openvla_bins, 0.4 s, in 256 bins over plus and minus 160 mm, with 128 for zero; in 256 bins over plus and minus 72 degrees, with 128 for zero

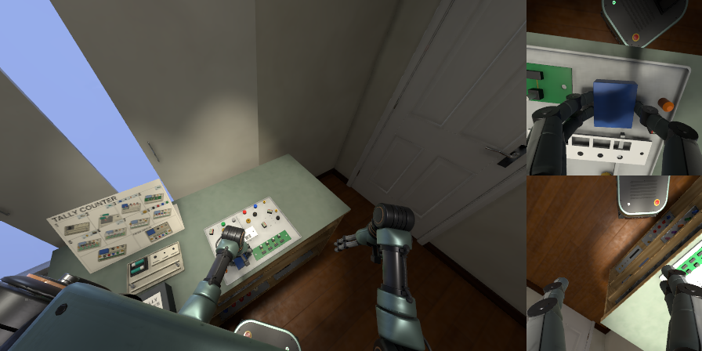R 346 275 639, 0 69 72, -97 -17 16, 126, tips 0 -75 146, 12 74 147, -12 74 147. L -109 388 817, 0 70 72, -81 42 -40, 51, tips 0 34 145, 12 -34 146, -12 -34 147. Base. Head 14 46. Camera 1664, 0 -69 -72

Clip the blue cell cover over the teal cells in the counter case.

128 128 128 128 128 128 255 128 128 128 128 128 128 128 128 128 128 113 113 128 128 128 71 128 120 123 128 136 125 128 135 124 128 128 128 128 128
